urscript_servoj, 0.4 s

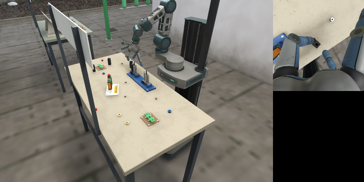R joints 93 -82 -15 146 23 40 142, 257 -320 96, 5 -32 -95, -99 -17 0, 42, tips 0 -30 157, 124 0 138, 0 30 158, -124 0 138. Torso joints 575. Base. Camera 1042 828 732, -48 -66 -58, -80 60 -2
servoj([1.6283, -1.4230, -0.2585, 2.5433, 0.4046, 0.6913, 2.4831])
rq_move(189)
set_thumb([0.000, -0.030, 0.157])
set_index([0.124, 0.000, 0.138])
set_middle([0.000, 0.030, 0.158])
set_ring([-0.124, 0.000, 0.138])
set_torso([0.575])
set_base([0.000, 0.000, 0.0000])

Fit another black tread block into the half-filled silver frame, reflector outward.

servoj([1.6646, -1.4492, -0.1320, 2.5804, 0.3589, 0.5354, 2.5493])
set_index([0.124, 0.000, 0.139])
set_ring([-0.123, 0.000, 0.139])
